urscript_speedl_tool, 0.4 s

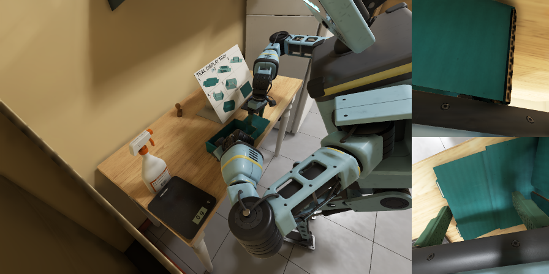R 185 637 758, -8 99 -10, -69 -13 -72, 92. L -35 632 550, -49 74 45, -67 1 -74, 10. Base. Camera 658, -8 69 72, 99 12 0

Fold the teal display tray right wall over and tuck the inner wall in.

speedl(in_tool([0.000, 0.042, -0.044, 0.00, 0.00, 0.00]), a=5) # right
rq_move(42) # right
speedl(in_tool([0.000, 0.000, 0.000, 0.00, 0.00, 0.00]), a=5) # left
rq_move(238) # left
set_base([0.000, 0.000, 0.000])
